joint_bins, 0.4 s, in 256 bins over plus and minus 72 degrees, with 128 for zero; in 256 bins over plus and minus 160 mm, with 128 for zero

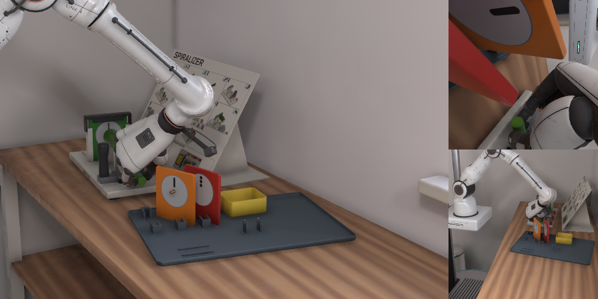R joints 8 36 95 -2 101 106, 555 79 871, 19 70 -69, -96 -2 -29, 5, tips 23 48 176, 23 85 177, 10 64 89, -15 61 79, -31 59 72. Torso joints 497. Base. Camera 9 -1522 1450, 42 86 -29, 90 -43 2

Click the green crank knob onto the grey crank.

126 128 129 130 127 130 0 128 128 128 128 128 128 128 128 128 128 128 128 128 128 128 128 128 128 128
